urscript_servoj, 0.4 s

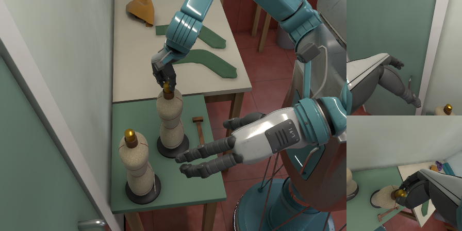R joints 142 25 -122 99 106 -88 120, 499 -166 317, -12 19 -97, 51 -83 -22, 18, tips 17 29 124, 24 63 125, 5 62 125. L joints 18 141 32 124 94 -49 122, 463 202 558, 59 -46 -67, -74 -64 -21, 96, tips 15 12 123, 21 -106 124, 4 -106 125. Torso joints 277. Base. Camera 535 466 967, -4 -62 -78, -99 12 -4
servoj([2.4759, 0.4308, -2.1296, 1.7222, 1.8552, -1.5368, 2.0894]) # right
rq_move(206) # right
set_thumb([0.017, 0.029, 0.124]) # right
set_index([0.024, 0.063, 0.125]) # right
set_middle([0.005, 0.062, 0.125]) # right
servoj([0.3179, 2.4609, 0.5633, 2.1671, 1.6446, -0.8567, 2.1373]) # left
rq_move(0) # left
set_thumb([0.015, 0.012, 0.123]) # left
set_index([0.021, -0.106, 0.124]) # left
set_middle([0.004, -0.106, 0.125]) # left
set_torso([0.277])
set_base([0.000, 0.000, 0.0000])

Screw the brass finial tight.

servoj([2.4757, 0.4841, -2.1060, 1.7736, 1.7921, -1.4797, 1.8997]) # right
rq_move(247) # right
set_thumb([0.023, 0.054, 0.115]) # right
set_index([0.021, 0.048, 0.120]) # right
set_middle([0.006, 0.054, 0.121]) # right
servoj([0.3186, 2.4600, 0.5627, 2.1681, 1.6439, -0.8569, 2.1376]) # left
set_base([0.000, 0.000, -0.0001])
